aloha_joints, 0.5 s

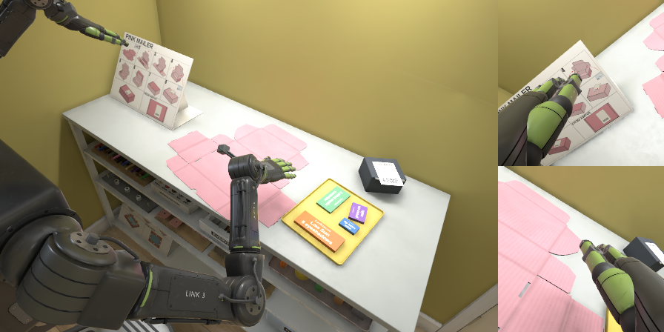R joints 39 31 -34 100 19 -78 46, 592 -205 900, 18 7 -98, 97 -16 17, 30, tips 55 104 75, 27 143 97, 4 154 102, -18 145 97, -39 120 89. L joints 87 66 -47 100 76 -98 27, 485 373 1166, 0 0 -100, -100 0 0, 30, tips 55 -104 74, 27 -143 96, 5 -153 102, -18 -145 97, -39 -121 88. Torso joints 409. Base. Camera 6 -512 1565, 63 40 -67, 58 -81 7
[1.522, 1.148, -0.828, 1.739, 1.322, -1.703, 0.474, 0.31, 0.055, -0.104, 0.074, 0.027, -0.143, 0.096, 0.005, -0.153, 0.102, -0.018, -0.145, 0.097, -0.039, -0.121, 0.088, 0.688, 0.544, -0.594, 1.754, 0.333, -1.361, 0.802, 0.31, 0.055, 0.104, 0.075, 0.027, 0.143, 0.097, 0.004, 0.154, 0.102, -0.018, 0.145, 0.097, -0.039, 0.120, 0.089, 0.409, 0.000, 0.000, 0.000]

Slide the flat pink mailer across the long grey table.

[1.523, 1.147, -0.829, 1.737, 1.322, -1.703, 0.473, 0.30, 0.055, -0.104, 0.075, 0.027, -0.144, 0.097, 0.004, -0.153, 0.102, -0.018, -0.145, 0.097, -0.040, -0.122, 0.086, 0.636, 0.532, -0.567, 1.733, 0.275, -1.333, 0.786, 0.31, 0.055, 0.104, 0.075, 0.027, 0.143, 0.097, 0.004, 0.153, 0.102, -0.018, 0.145, 0.097, -0.040, 0.122, 0.086, 0.409, 0.000, 0.000, 0.000]
